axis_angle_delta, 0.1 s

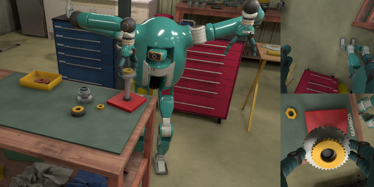R 433 -184 189, 0 0 -100, -83 55 0, 75, tips 0 -48 145, 12 44 147, -12 45 147. L 327 404 279, -1 0 -100, 0 -100 0, 126, tips 0 75 145, 12 -74 147, -12 -74 147. Base. Camera 1592 -148 698, -88 2 -48, 0 100 4

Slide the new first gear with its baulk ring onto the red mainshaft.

right position: -0.1 0.0 -1.6; gripper: 6.0; thumb: 0.0 4.1 -1.0; index: 0.0 -3.3 -0.6; middle: 0.0 -3.3 -0.6
left position: 0.0 0.0 0.0
base: 0.0 0.0 0.0
